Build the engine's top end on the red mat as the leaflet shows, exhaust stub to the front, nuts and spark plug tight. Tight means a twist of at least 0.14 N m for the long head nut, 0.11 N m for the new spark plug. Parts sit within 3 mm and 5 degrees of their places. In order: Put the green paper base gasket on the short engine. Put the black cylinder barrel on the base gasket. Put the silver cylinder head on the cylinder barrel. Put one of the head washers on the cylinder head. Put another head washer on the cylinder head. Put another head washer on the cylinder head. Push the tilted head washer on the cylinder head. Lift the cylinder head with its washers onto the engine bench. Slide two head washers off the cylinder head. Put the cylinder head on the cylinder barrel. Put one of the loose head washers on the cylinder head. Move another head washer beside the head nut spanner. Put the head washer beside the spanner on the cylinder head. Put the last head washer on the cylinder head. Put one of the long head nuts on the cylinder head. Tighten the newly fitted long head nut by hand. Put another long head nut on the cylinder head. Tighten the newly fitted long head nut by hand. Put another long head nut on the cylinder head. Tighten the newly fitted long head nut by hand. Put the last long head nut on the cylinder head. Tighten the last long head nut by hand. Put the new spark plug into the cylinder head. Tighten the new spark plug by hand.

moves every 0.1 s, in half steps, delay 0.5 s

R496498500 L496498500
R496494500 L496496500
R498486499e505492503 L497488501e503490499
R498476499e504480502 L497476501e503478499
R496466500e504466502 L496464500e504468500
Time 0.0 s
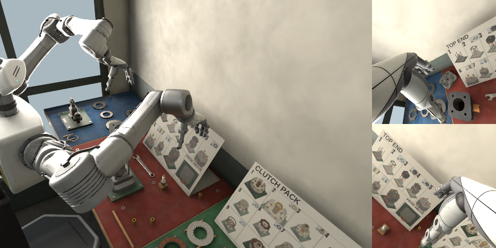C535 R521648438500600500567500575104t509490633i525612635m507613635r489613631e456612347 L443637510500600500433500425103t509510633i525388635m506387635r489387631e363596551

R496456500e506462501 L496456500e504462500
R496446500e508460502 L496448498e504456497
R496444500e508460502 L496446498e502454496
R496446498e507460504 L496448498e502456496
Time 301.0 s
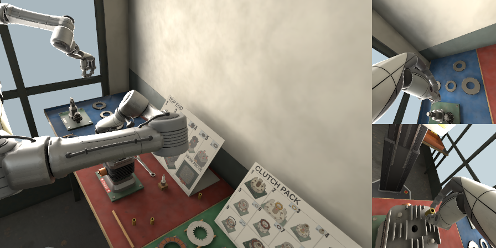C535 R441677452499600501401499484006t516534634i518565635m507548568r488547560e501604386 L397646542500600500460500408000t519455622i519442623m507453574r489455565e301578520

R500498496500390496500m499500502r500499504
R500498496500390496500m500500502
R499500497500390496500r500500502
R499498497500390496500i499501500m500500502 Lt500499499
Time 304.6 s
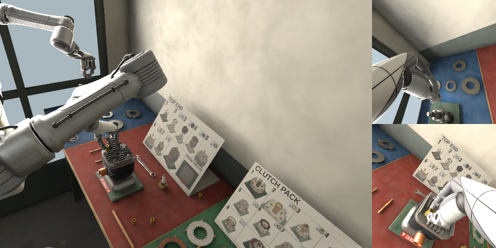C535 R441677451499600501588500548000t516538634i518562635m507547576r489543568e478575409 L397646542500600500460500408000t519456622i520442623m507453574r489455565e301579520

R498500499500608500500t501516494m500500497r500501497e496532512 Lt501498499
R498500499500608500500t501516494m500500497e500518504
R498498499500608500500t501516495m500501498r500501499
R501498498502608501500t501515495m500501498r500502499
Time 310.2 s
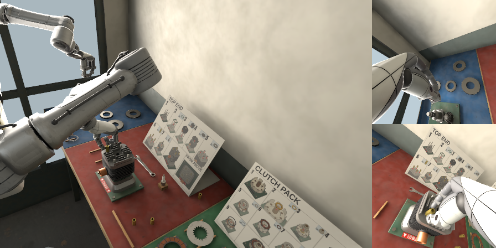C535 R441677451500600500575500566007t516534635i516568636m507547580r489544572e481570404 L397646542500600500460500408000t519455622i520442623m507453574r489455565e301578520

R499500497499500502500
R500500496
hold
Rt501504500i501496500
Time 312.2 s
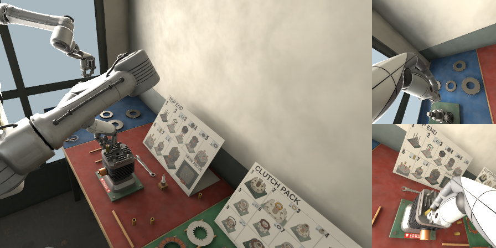C535 R441677451500600501599500511000t517540634i518562635m507547573r489544565e474579415 L397646542500600500460500408000t519455622i520442623m507453574r489455565e301578520

R501498498502608501500t505541478m500501498
R501498498502610501500t505540478e532540478
R502498496502610501500t505541477
R504498497500608500500t505541478
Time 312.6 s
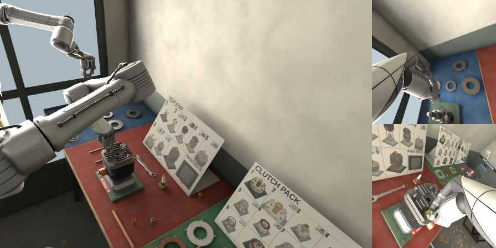C535 R440677451500600500578500438000t517540634i518562635m507547570r489545561e474589418 L397646542500600500460500408000t519455622i520442623m507453574r489455565e301578520

R502498496500608500500t505541478
R502498496502610501500t505541478
R503498495502610501500t505541477
R503498495502610501500t505541477e558512420
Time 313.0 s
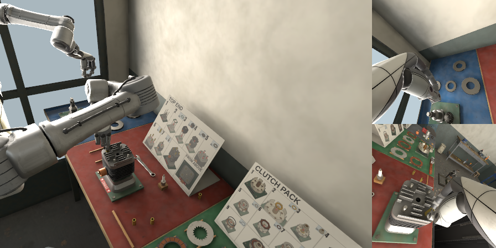C535 R440677452501600500512500401000t517540634i518562635m507548567r489547560e480597414 L398646542500600500460500408000t519455622i520442623m507453574r489455565e301578520

R503498495502610501500t505541478
R501498494504610502500t505541478
R501498494504610502500t505541478
R501498494503610504500t505541477
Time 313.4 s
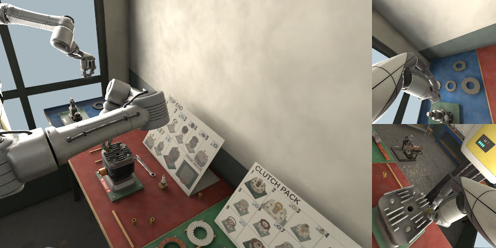C535 R440677452501600499439500421000t517540634i518562635m507548567r489547560e491603402 L398646542500600500460500408000t519455622i520442623m507453574r489455565e301578520

R501498494501608503500t505541477
R499498493502608501500t505541478
R498500495503606499500t505540478i508460476e483376489
R498498495504586502500t505540478
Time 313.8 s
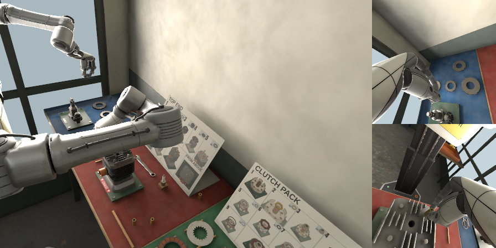C535 R440678452501600499403501476000t517540634i518562635m507548567r489547560e499603389 L398646542500600500460500408000t519455622i520442623m507453574r489455565e301578520

R498498495504546502500t505540478
Rt505540478
R498498495t505541478
R498498495500500500500t505541478
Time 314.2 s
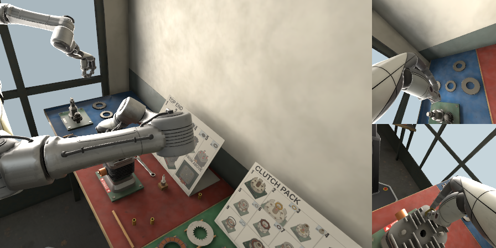C535 R441678452500600499414501552000t517540634i518562635m507548567r489547560e504593375 L398646542500600500460500408000t519455622i520442623m507453574r489455565e301578520

Rt502524490i504476489
Rt500502499i500497499
R496498495501488498500t500499500i499500500
R496498495501466498500i499500500
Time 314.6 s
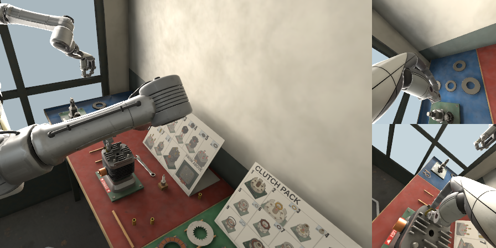C535 R441678452499600500441500580000t517540634i517562635m507548567r489547560e498575378 L397646542500600500460500408000t519455622i520442623m507453574r489455565e301578520

R500500496500440500500t500500499i500501500
R502500496500414500500t500501499
R501498498501398503500t500497499i500504499
R498498499499392502500t499495500i499504499m500499505r500498505
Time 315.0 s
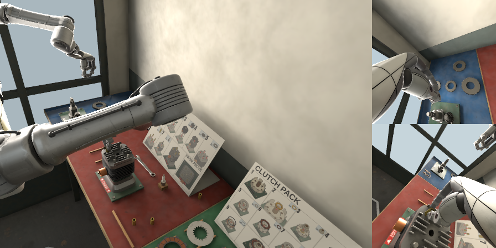C535 R441678452499600500441500580000t517539634i519563636m507548567r489547560e498575378 L398646542500600500460500408000t519455622i520442623m507453574r489455565e301578520

R496498500500392500500i499504499m500499504
R496498500500392500500t500498501i499502500m500499508r500499506
R496500498498390499500i500499500m500500504r500499506
R499500497499390497500t500501500i500498500m500500503r500499505
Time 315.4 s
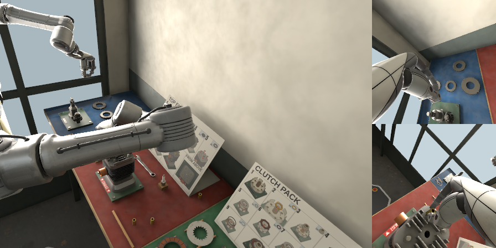C535 R441678451501600500414501551004t516537634i517566636m507548567r489547560e504594374 L398646542500600500460500408000t519455622i520442623m507453574r489455565e301578520

R499498497500392496500t500501500i500498500m500500502
R499498497500392496500m500500502r500499502
R497498496500390496500m500500502
R497500496500390496500m499500502
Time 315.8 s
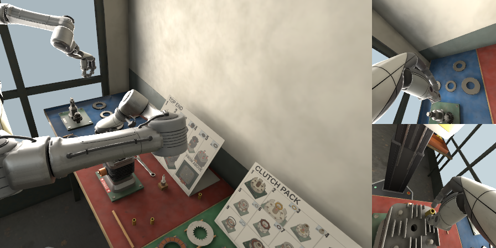C535 R441677452499600501403499477010t516532634i516570635m507547572r489545566e500605387 L397646542500600500460500408000t519455622i520442623m507453574r489455565e301578520

R499498497500390496500m499500502e444462556
R501498498500392496500m500500502
R499498497500392496500m500500502
R500498496500390496500
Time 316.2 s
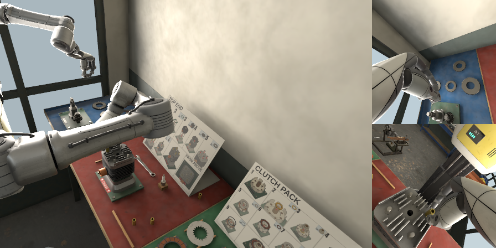C535 R440678451499600501456500410008t516533634i516569635m507547576r489543571e487602407 L398646542500600500460500408000t519455622i520442623m507453574r489455565e301578520

R502498496502390496500
R502498496501392498500
R502498496501392498500e488446496
R501498498501390498500
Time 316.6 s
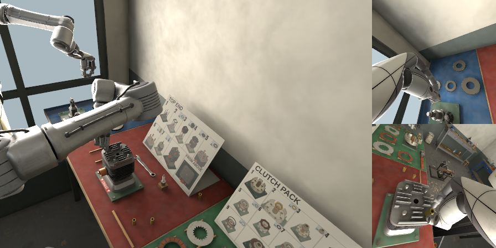C535 R440678451499600500532501405008t516533634i517569635m507547578r489543572e478595416 L397646542500600500460500408000t519455622i520442623m507453574r489455565e301578520

R501498498501390498500
R499496497501392498500
R500496496503392499500
R500498496502392501500
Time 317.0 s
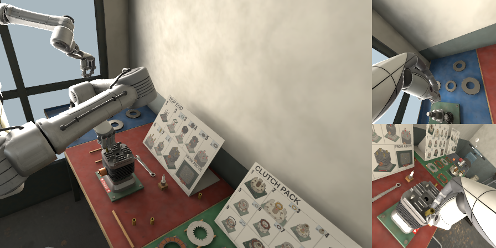C535 R440678451499600500589501455008t516533634i517568635m507546579r489543572e474585417 L397646542500600500460500408000t519455622i520442623m507453574r489455565e301578520

R500498496502392501500e542462432
R502498496502392501500
R500496496502412501500
R500496496502452501500
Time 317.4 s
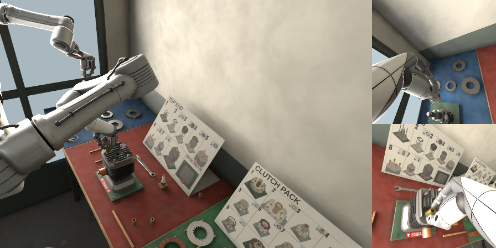C535 R441678451501600500595500531008t516533634i517568635m507546579r489543572e478576410 L397646542500600500460500408000t519455622i520442623m507453574r489455565e301578520

R499498497501484503500
hold
hold
hold
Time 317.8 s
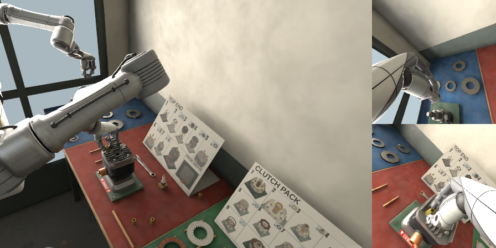C535 R441678451501600500554500584008t516533634i517568635m507546579r489543572e484570400 L398646542500600500460500408000t519455622i520442623m507453574r489455565e301578520

R500498496500502500500t500503500i500498500
Rt501505500i501496500
R499498497500504500500
R499498497500508500500t501504500i500496500
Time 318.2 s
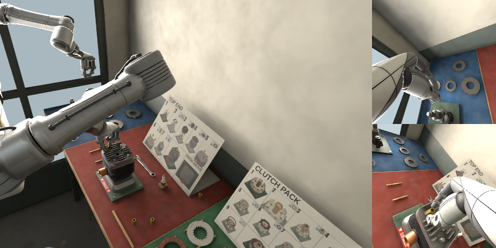C535 R441678451500600500534500594008t516533634i517568635m507546579r489543572e487568394 L397646542500600500460500408000t519455622i520442623m507453574r489455565e301578520

R499498497500524500500t501504500i500496500
R499500497500548500500t500502499i500498499
R499500497500576500500t501508497i501492497m500500499r500501498e470526557
R497500496500596500500t501515495i502486495m500500496r500500497
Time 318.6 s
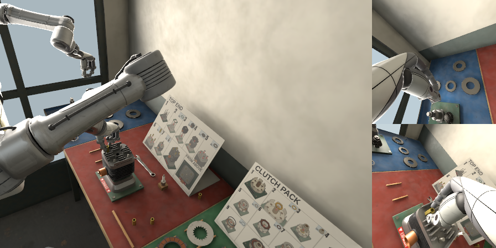C535 R441677451500600500535500594005t516536634i517567635m507546579r489543572e487568395 L398646542500600500460500408000t519455622i520442623m507453574r489455565e301578520

R496500498501606498500t501517494i502485494r500500497
R498500499499610497500t501517494m500500497r500500497e460542563
R499498497499610497500t501517494m500500497r500500497
R499498497500610500500t501517494m500500497r500500497
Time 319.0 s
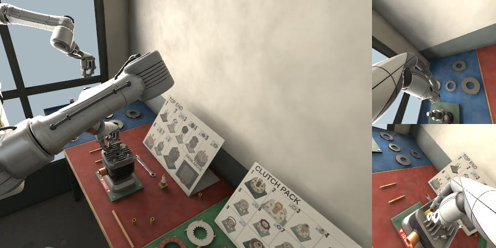C535 R441677451499600500557500582001t516538634i517564635m507547580r489543571e484571401 L398646542500600500460500408000t519455622i520442623m507453574r489455565e301578520

R498498499500608500500t501517494m500500497r500500497
R498498499500610500500t501517494m500500497r500501497
R499500497498610499500t501517494m500500497r500501497e494542515
R501500498498608499500t501517494i503485495m500500497r500501497e495520509
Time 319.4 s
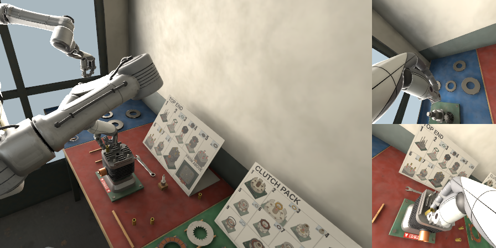C535 R441678451500600501598500521000t517539634i517562635m507547576r489543567e476580413 L397646542500600500460500408000t519455622i520442623m507453574r489455565e301578520

R501498498500608500500t501517494m500500497r500501498
R501498498502610501500t501517494m500501498
R504500497502610501500t501516494m500501498r500502499
R504500497500610500500t501516494m500501499e540534467
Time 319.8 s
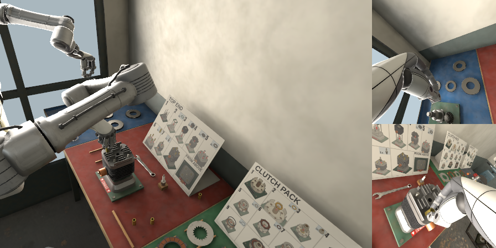C535 R440678451500600501584500446000t517539634i517563635m507547572r489544564e475589418 L398646542500600500460500408000t519455622i520442623m507453574r489455565e301578520

R502498496500610500500t501516494
R502498496502608501500t501517494
R502500496502608501500t501517494
R503500495501610503500t501517494
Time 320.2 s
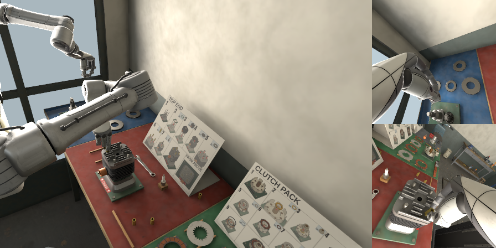C535 R440678451501600500531500405000t517539634i518563635m507547569r489545561e477593416 L397646542500600500460500408000t519455622i520442623m507453574r489455565e301578520

R503498495501610503500t501517494
R503498495502610501500t501517494
R503500495502610501500t501517494e546490411
R501500494504610502500t501517494
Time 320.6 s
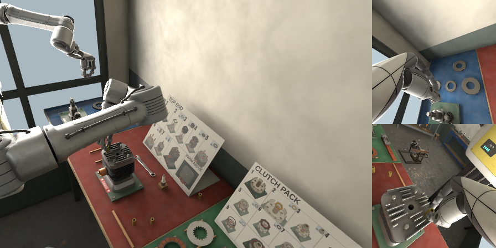C535 R440678452501600500448501415001t517539634i518563635m507548568r489547560e489600404 L397646542500600500460500408000t519455622i520442623m507453574r489455565e301578520

R501498494504610502500t501517494
R501498494501610503500t501517494
R499500493501610503500t501517494
R498500495502602501500t502517494
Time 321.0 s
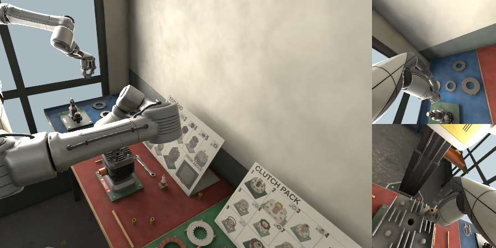C535 R440678452501600499403501476001t517539634i518563635m507548568r489547560e500600387 L398646542500600500460500408000t519455622i520442623m507453574r489455565e301578520

R498498495504566502500t502517494
Rt502517494
Rt502517494
Rt502517494i501486495
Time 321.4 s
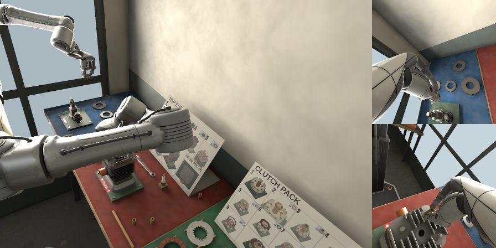C535 R441678452501600499410501543000t517539634i518563635m507548568r489547560e503593377 L398646542500600500460500408000t519455622i520442623m507453574r489455565e300579520

Rt502513496i501489496
Rt500504499i500496499
R497498496501496498500t500499500i501500500
R497500496501476498500
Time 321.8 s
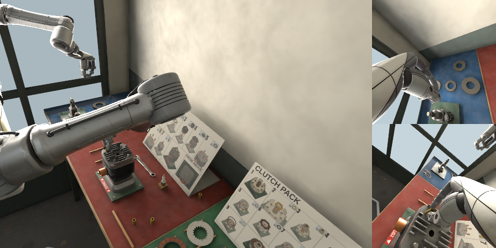C535 R441678452499600500441500580001t517538634i518562635m507548568r489547560e497574378 L397646542500600500460500408000t519455622i520442623m507453574r489455565e301579520

R498500495500454500500t500499500i501501500
R502500496500436500500
R502498496500424500500t500498500i500503500
R498498499499418502500
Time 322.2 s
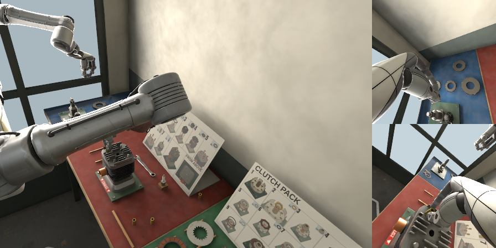C535 R441678452499600500440500580002t516538634i518563635m507548568r489547560e497574378 L398646542500600500460500408000t519455622i520442623m507453574r489455565e301579520

R496498498499418502500i499501499
R498500499500418500500
R498500499500424500500t500499500i499500500m500499505r500498505
R498498499498452499500i499500501m500497506
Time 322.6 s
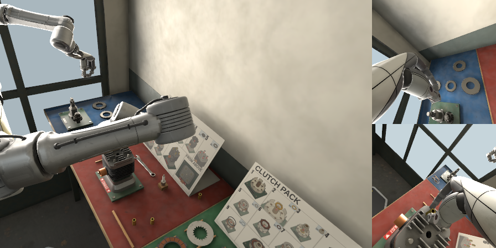C535 R441678451500600500416500554004t516536634i519565636m507548568r489547560e504593375 L398646542500600500460500408000t519455622i520442623m507453574r489455565e301579520

R499498497i499500501m500499507r500499506
R500500496499496497500i499500500r500499506
Rm500500503r500499505
Rm500500502
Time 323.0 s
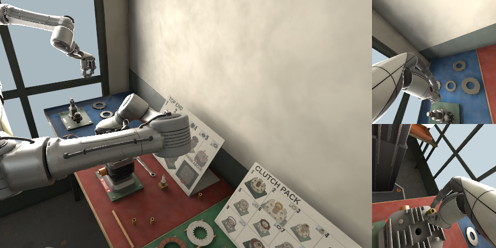C535 R441678452499600501400499498007t516534634i518567635m507548568r489547561e501602384 L397646542500600500460500408000t519455622i520442623m507453574r489455565e300579520

Rm500500502r500499502
Rm500500502
Rm500500502
R498498499m500500502
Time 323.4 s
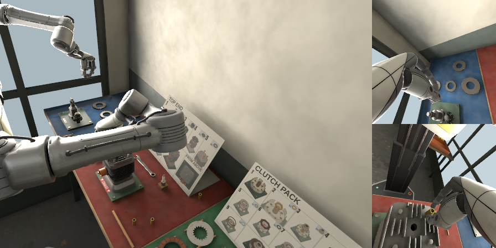C535 R441678452500600500401500484007t516534634i517567636m507547575r489545568e500602387 L398646542500600500460500408000t519455622i520442623m507453574r489455565e301579520

hold
Rm499501502
hold
hold
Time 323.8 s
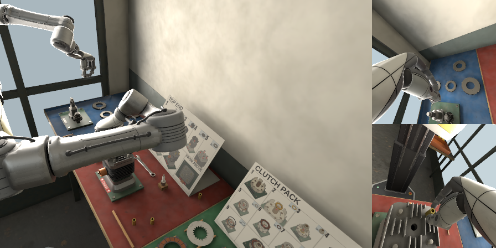C535 R441678452500600500401500483007t516534634i516567635m507546578r489543571e500602387 L398646542500600500460500408000t519455622i520442623m507453574r489455565e301579520

R500500496500502500500t500504500i500497500
Rt501505500i501495500
R500498496500502500500t501505500i501495500
R499498497502506501500t501505500i501495500
R499498497502526501500t500504499i500496499m500500499
R500498496500542500500t501510496i501490496m500500497r500501497
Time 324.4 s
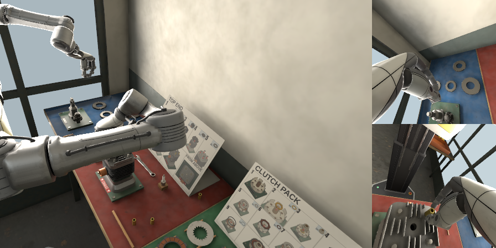C535 R440678452500600500401500484007t516534634i517567636m506547581r489543571e500602387 L398646542500600500460500408000t519455622i520442623m507453574r489455565e301579520

R500498496500536500500t502517493i503484493r500500497
R499498497500520500500t502517494m500500497r500500497
R499498497t502517494i503484494m500500497r500500497
Rt502517494m500500497r500500497
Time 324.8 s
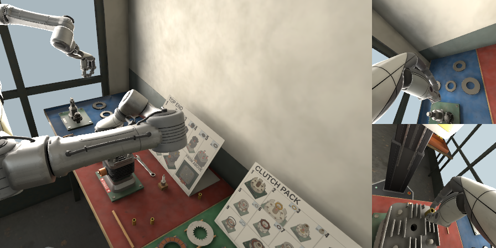C535 R440678452500600500400500492002t516537635i517564636m506547580r489543571e501602385 L398646542500600500460500408000t519455622i520442623m507453574r489455565e301579520

Rt502517494m501500497r500500497
Rt502517494i501484494m501500497r500501497
Rt502517494m500500497r500501497
hold
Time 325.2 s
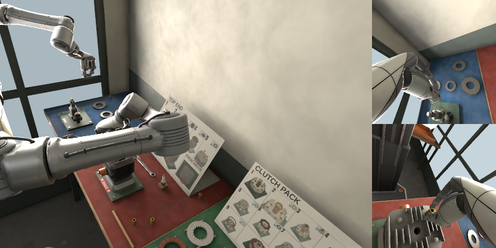C535 R441678452500600499400500509001t517538634i519562635m506547577r489543568e502601382 L398646542500600500460500408000t519455622i520442623m507453574r489455565e301579520

R500496496t502517494m500500497r500501497
hold
Rt502517494m500500497r500501498
hold
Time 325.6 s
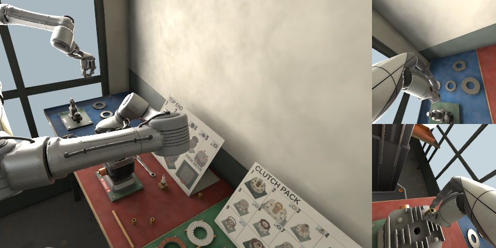C535 R441678452500600500400500509001t517538634i518562635m507548573r489544564e502601381 L398646542500600500460500408000t519455622i520442623m507453574r489455565e301579520

Rt502517494m500501498r500501499
hold
Rt501509497i501492497
Rt500499500i500499500m500499501r500499501
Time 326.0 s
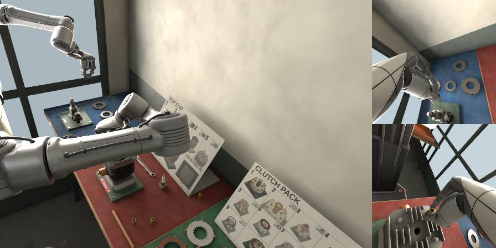C535 R441678452500600500400500509001t517538634i518562635m507548569r489545561e502601381 L397646542500600500460500408000t519455622i520442623m507453574r489455565e301579520

R500496496500486500500i500501500
R500496496500464500500
R499498497500438500500t500499500i500500499
R496500498500412500500i500501500
R496500498501396498500t500497500i500503500
R497498496501390498500
R497498496499388497500e439482588
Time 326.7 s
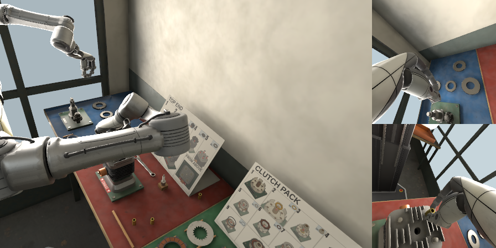C535 R441678452500600500400500502003t516537634i517564636m507548569r489545561e501602383 L398646542500600500460500408000t519455622i520442623m507453574r489455565e301579520

R497498496499388497500t500499500i499501500m500501503r500499504
R499498497499390497500t500499500m500500505r500499506
R500498496499390497500r500499506
R500498496499388497500m500498505r500499506
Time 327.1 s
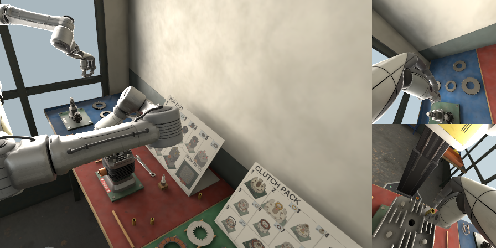C535 R441678452499600501413500451005t516535634i517566635m507548569r489545561e496603394 L398646542500600500460500408000t519455622i520442623m507453574r489455565e301579520

R499498497500388496500m500499505
R499498497500412496500m500499504r500500503
R499496497499454497500
R500498496m499501502r500500501
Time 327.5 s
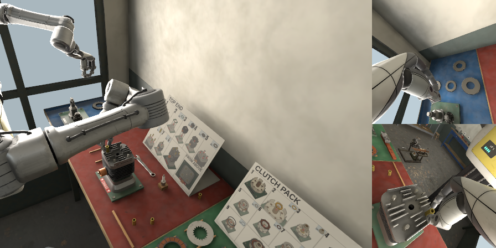C535 R440678452499600501474500403008t516534634i517568635m507548572r489544564e485600410 L397646542500600500460500408000t519455622i520442623m507453574r489455565e301578520

hold
hold
Rm500500501
Rt500501500i500498500
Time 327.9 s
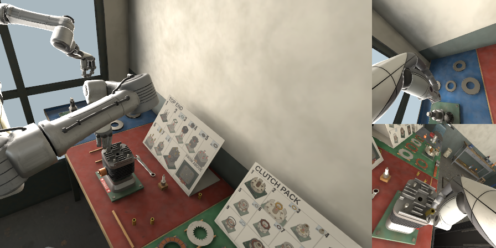C535 R440678451500600500549500413008t516533634i517568635m507546578r489543571e476592417 L397646542500600500460500408000t519455622i520442623m507453574r489455565e301578520

R496496498t500504500i500495500
hold
R499496497t501504500i501495500
Rt500504500i500499499
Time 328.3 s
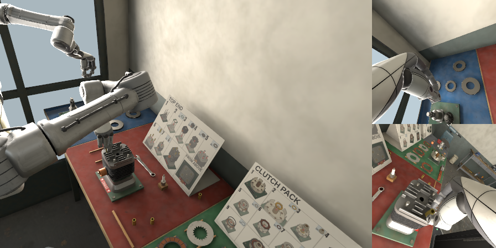C535 R441678451500600500551500414008t516533634i517568635m506547579r489543571e476592417 L398646542500600500460500408000t519455622i520442623m507453574r489455565e301578520

hold
Rt501514495i502484494m500500499r500500499
Rt503528487i506469486m500500496r500500497
Rt505539479i509459477
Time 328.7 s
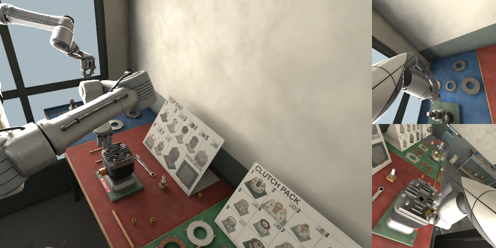C535 R440678451500600500551499414003t516536634i517565636m507547580r489543571e475592418 L397646542500600500460500408000t519455622i520442623m507453574r489455565e301578520

Rt505538479m500500496r500500497
R499498497500504500500t505538479m500500497r500500497
R499498497500518500500t505538479m500500497r500500497
R499498497502536501500t504538480m500500497r500500497
